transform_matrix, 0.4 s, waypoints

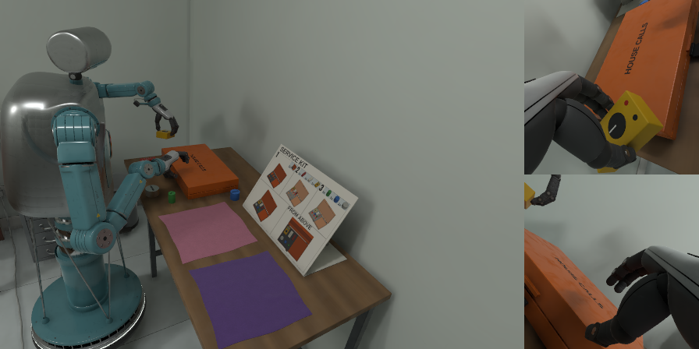R 412 -16 104, 54 38 -75, 61 43 67, 59, tips 15 10 124, 21 84 125, 4 84 125. L 416 311 136, 0 0 -100, -82 57 0, 50, tips 15 -13 125, 21 -78 125, 4 -78 125. Base. Camera 158 -1179 730, 43 77 -47, 90 -43 12
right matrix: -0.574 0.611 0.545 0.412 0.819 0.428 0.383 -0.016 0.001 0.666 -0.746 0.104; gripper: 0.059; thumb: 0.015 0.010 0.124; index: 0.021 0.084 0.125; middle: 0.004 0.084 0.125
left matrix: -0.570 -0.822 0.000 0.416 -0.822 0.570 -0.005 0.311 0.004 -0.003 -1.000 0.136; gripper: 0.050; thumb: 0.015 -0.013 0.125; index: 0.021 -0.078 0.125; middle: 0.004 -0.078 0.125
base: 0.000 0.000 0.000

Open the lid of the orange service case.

right matrix: -0.574 0.611 0.545 0.412 0.819 0.427 0.384 -0.017 0.002 0.666 -0.746 0.104; gripper: 0.060; thumb: 0.015 0.009 0.124
left matrix: -0.570 -0.822 -0.001 0.416 -0.822 0.570 -0.003 0.310 0.003 -0.001 -1.000 0.137; gripper: 0.035; thumb: 0.017 -0.047 0.117; index: 0.020 -0.056 0.120; middle: 0.004 -0.066 0.122
base: -0.021 0.076 0.081
